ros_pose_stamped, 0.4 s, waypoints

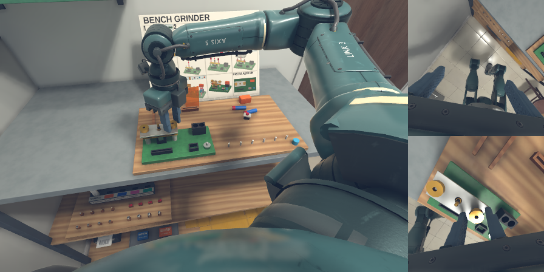R 443 -235 94, 0 0 -100, 34 -94 0, 33. L 376 179 340, 0 0 -100, 0 -100 0, 110. Base. Head -40 46. Camera 91 -52 441, 53 -45 -72, -65 -76 0
right_pose: {position: {x: 0.4434, y: -0.2345, z: 0.0944}, orientation: {x: -0.985, y: -0.171, z: 0.000, w: 0.000}}
right_gripper: {position: 0.0334}
left_pose: {position: {x: 0.3758, y: 0.1790, z: 0.3397}, orientation: {x: 1.000, y: 0.000, z: 0.000, w: 0.001}}
left_gripper: {position: 0.1100}
base: {forward: 0.0000, left: 0.0000, turn_left: 0.000}
head: {pan: -0.702, tilt: 0.800}

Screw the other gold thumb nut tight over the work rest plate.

right_pose: {position: {x: 0.4435, y: -0.2345, z: 0.0945}, orientation: {x: -0.985, y: -0.173, z: -0.001, w: 0.000}}
right_gripper: {position: 0.0004}
